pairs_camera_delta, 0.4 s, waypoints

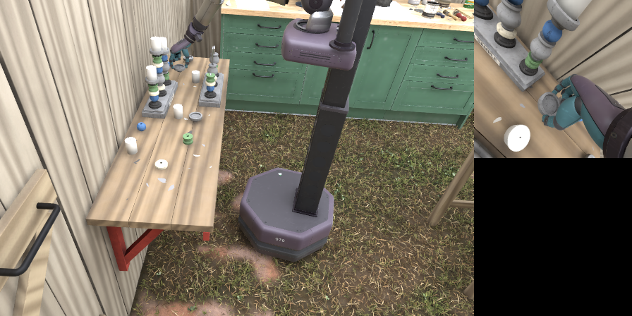R -291 -464 1694, -6 76 64, -96 12 -23, 32, tips 15 14 124, 15 80 126, 7 44 66, -10 41 58, -21 40 53. Base. Camera 1625, 6 -77 -64

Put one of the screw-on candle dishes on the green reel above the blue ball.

position x=+43 y=+3 z=-66 rotation rx=+0.6 ry=-15.6 rz=-13.3 grip=-15 thumb thumb_x=+1 thumb_y=+18 thumb_z=-3 index index_x=+2 index_y=-19 index_z=-3 middle middle_x=+0 middle_y=+1 middle_z=-3 ring ring_x=-1 ring_y=+2 ring_z=-2 little little_x=+0 little_y=+1 little_z=-1
